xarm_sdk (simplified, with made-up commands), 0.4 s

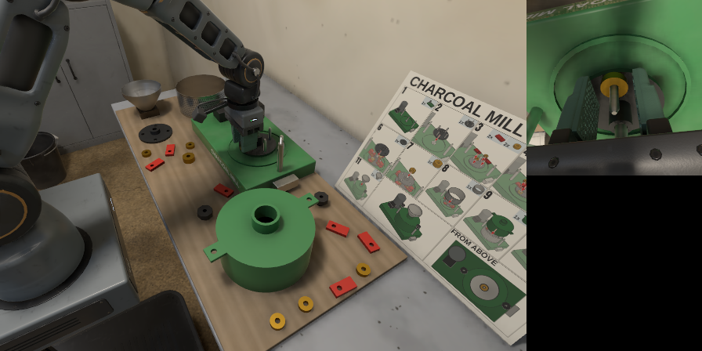R 506 123 87, 0 0 -100, -2 100 0, 34. Base. Camera 243 -420 521, 37 64 -67, 87 -50 1
arm.set_servo_cartesian([506.3, 123.0, 87.3, 179.8, 0.1, -179.1])
arm.set_gripper_position(312)
base.move(0.0, 0.0, 0.0)

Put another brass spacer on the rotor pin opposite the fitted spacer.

arm.set_servo_cartesian([485.3, 154.1, 128.0, 179.8, 0.1, -179.1])
base.move(0.1, 0.0, 0.0)
